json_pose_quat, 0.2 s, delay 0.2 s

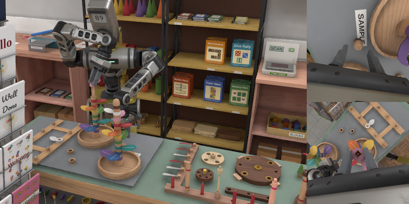R 466 -29 1182, 29 -38 -88, -81 -59 -1, 30. L 577 116 942, 1 0 -100, 79 -62 0, 50. Base. Camera 2018 258 1800, -91 0 -42, 0 100 0
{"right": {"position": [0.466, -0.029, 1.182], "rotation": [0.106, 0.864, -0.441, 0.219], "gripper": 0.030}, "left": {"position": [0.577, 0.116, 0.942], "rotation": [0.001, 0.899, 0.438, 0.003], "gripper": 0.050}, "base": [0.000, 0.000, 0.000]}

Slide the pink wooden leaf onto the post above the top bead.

{"right": {"position": [0.467, -0.030, 1.152], "gripper": 0.021}}
